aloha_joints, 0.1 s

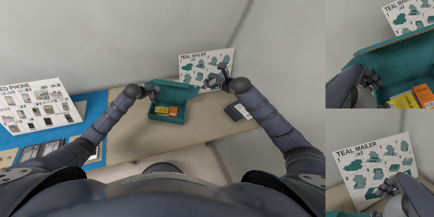R joints 26 48 -29 114 33 -63 86, 584 -230 1048, 30 56 -77, 85 -52 -4, 31, tips 15 24 124, 21 70 125, 4 70 125, -13 71 121, -28 73 110. L joints 26 21 -37 109 22 -75 48, 535 53 972, 0 -32 -95, -100 5 -2, 38, tips 15 -20 125, 21 -74 126, 4 -73 125, -12 -74 122, -27 -75 109. Torso joints 810. Base. Head 1 57. Camera 120 1 1507, 54 1 -84, 2 -100 0
[0.457, 0.373, -0.652, 1.901, 0.378, -1.310, 0.835, 0.40, 0.015, -0.020, 0.125, 0.021, -0.074, 0.126, 0.004, -0.073, 0.125, -0.012, -0.074, 0.122, -0.027, -0.075, 0.109, 0.448, 0.846, -0.500, 1.984, 0.569, -1.096, 1.505, 0.32, 0.015, 0.024, 0.124, 0.021, 0.070, 0.125, 0.004, 0.070, 0.125, -0.013, 0.071, 0.121, -0.028, 0.073, 0.110, 0.810, 0.000, 0.000, 0.000, 0.019, 1.000]

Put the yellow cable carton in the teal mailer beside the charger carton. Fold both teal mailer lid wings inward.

[0.416, 0.424, -0.543, 1.959, 0.408, -1.306, 0.910, 0.36, 0.015, -0.021, 0.125, 0.021, -0.070, 0.126, 0.004, -0.070, 0.125, -0.013, -0.071, 0.122, -0.027, -0.072, 0.109, 0.449, 0.847, -0.500, 1.983, 0.570, -1.095, 1.504, 0.32, 0.015, 0.024, 0.124, 0.021, 0.070, 0.125, 0.004, 0.069, 0.125, -0.013, 0.071, 0.121, -0.028, 0.073, 0.109, 0.809, 0.000, 0.000, 0.000, 0.016, 0.998]
